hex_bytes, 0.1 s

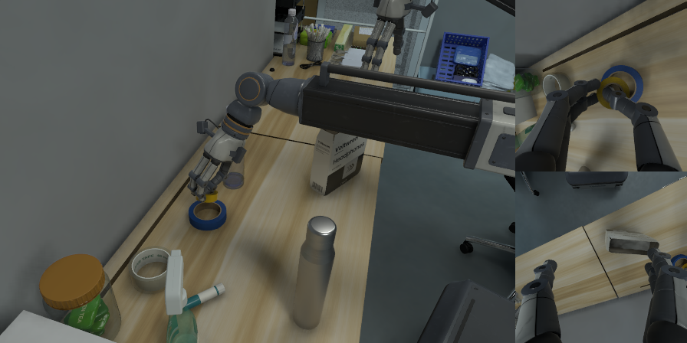R 291 324 867, 0 100 0, -62 0 -78, 126, tips 0 -75 146, 12 74 147, -12 74 147. L -101 545 651, -44 87 -21, 53 44 73, 2, tips 0 10 145, 12 -9 147, -12 -9 146. Camera 628, 2 60 80, 100 -3 0

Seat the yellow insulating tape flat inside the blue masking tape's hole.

800800800800800800000800800800800800800800800800800800800800800800FFF800800800800800800800800800
